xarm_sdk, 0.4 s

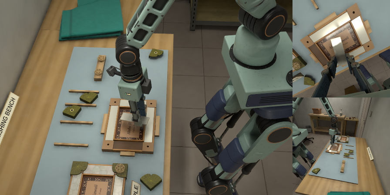R 411 106 83, -10 3 -99, -42 -91 1, 31. Base. Camera 457 893 1037, -6 -67 -74, -100 10 -1
arm.set_servo_cartesian([411.1, 105.9, 82.8, 179.3, 5.9, -24.6])
arm.set_gripper_position(190)
base.move(0.0, 0.0, 0.0)

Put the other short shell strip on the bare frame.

arm.set_servo_cartesian([433.3, 174.8, 73.4, 179.8, 7.1, -10.7])
arm.set_gripper_position(154)
base.move(-0.1, 0.0, 0.0)
